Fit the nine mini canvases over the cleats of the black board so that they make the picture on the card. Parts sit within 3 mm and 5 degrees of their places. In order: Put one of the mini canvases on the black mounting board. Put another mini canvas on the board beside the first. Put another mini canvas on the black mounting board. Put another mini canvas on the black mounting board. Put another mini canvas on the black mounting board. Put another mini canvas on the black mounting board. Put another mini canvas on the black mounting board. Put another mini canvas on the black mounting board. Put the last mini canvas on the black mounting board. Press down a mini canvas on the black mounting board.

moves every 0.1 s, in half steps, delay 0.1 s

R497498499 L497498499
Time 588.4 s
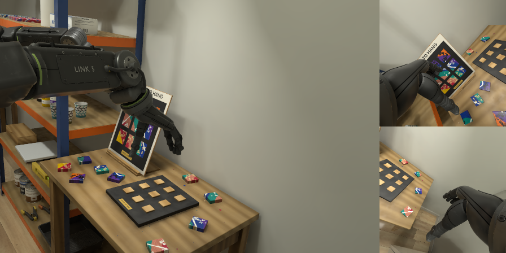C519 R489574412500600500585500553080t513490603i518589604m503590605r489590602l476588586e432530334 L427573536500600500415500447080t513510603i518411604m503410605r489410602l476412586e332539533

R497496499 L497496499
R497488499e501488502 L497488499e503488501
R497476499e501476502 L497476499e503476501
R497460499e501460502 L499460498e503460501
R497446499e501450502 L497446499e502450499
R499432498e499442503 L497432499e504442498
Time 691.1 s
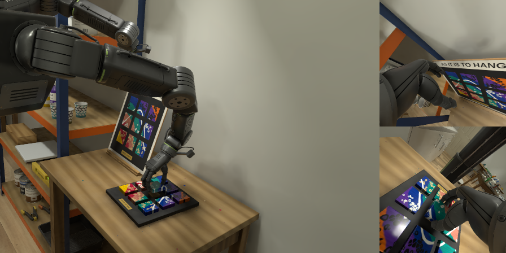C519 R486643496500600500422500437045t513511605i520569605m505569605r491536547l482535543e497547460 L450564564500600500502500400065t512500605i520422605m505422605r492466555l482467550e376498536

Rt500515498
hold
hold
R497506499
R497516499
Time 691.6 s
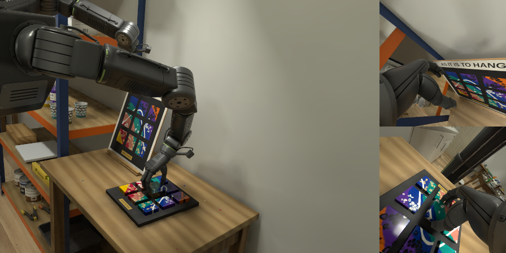C519 R486643496500600501423500437045t513511605i520569605m505569605r491536547l482535543e497547460 L450564564500600500502500400065t512500605i520422605m505422605r492466555l482467550e376498536

R497524499
R497526499
R496524497
R497520499
R497516499
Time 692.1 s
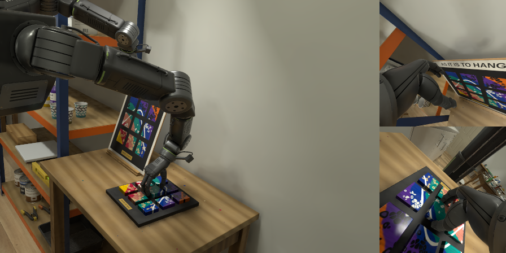C519 R486648496500600500423500437045t513511605i520569605m505569605r491536547l482535543e495551461 L450564564500600500502500400065t512500605i520422605m505422605r492466555l482467550e376498536

R497512499
hold
hold
hold
hold
Rt500508499i500496500m500496499
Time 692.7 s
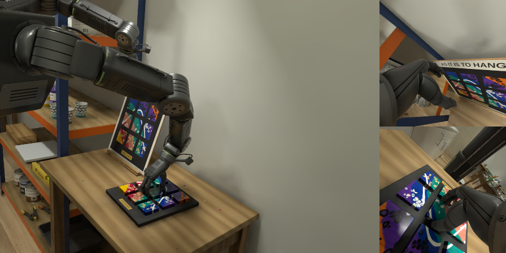C519 R486649496500600500422500437045t513511605i520569605m505569605r491536547l482535543e494553462 L450564564500600500502500400065t512500605i520422605m505422605r492466555l482467550e376498536

Rt500499500i500499500m500499500
Ri500501500m500501500
Rt500499500i500502500m500502500
Rt500499500i500503500m500503500
Rt500498500i500503500m500504500
Ri500501500
Rm500504501
R496494497m500505501
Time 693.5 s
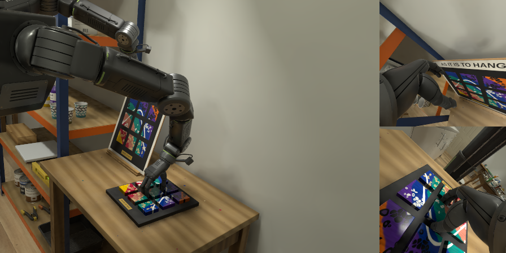C519 R486649496500600500422500437051t513507605i520572605m506570605r491536547l482535543e494553462 L450564564500600500502500400065t512500605i520422605m505422605r492466555l482467550e376498536

R496480497
R487458496m500505500
R473430491m500505500
R447412485m500499500r500499502l500500501
R416410476r500498505l501498503e528426481
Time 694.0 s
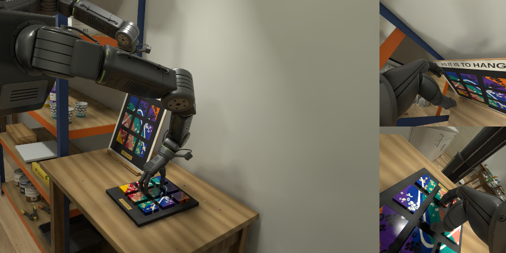C519 R484643495500600501422501437054t513507605i520572605m506575605r491536547l482535543e497549460 L450564564500600500502500400065t512500605i520422605m505422605r492466555l482467550e376498536

R389416467498498501500t500493500i500507500m500503500r500500504l500499503e524438476
R373424462r500500502l501498504e517454480
R365428461t500495500r500500502l500500503e511468486
R364432462l500500501e507484487
R368436462l500500501e503488496
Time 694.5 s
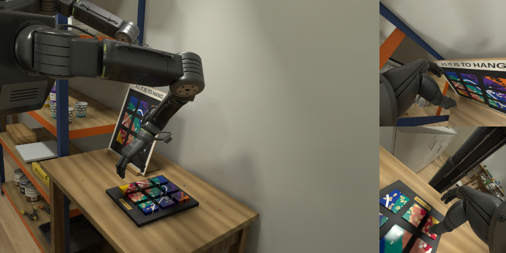C519 R464628490501600501423501436065t513500605i520578605m506578606r491534552l482534548e501537456 L450564564500600500502500400065t512500605i520422605m505422605r492466555l482467550e376498536

R379442466r500500502l500500501e498492505
R397450470e497490511
R417462475e493490517
R439472482r500500501
R461482489
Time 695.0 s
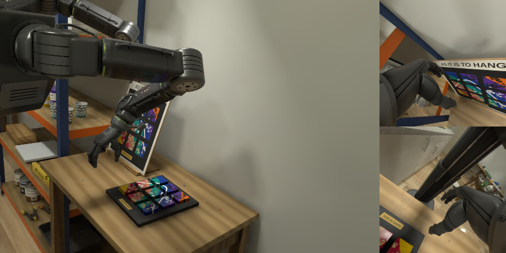C519 R444619484501600501423501436065t513500605i520579605m506578605r491534554l481534549e501534456 L450564564500600500502500400065t512500605i520422605m505422605r492466555l482467550e376498536

hold
Rr500500501
hold
hold
hold
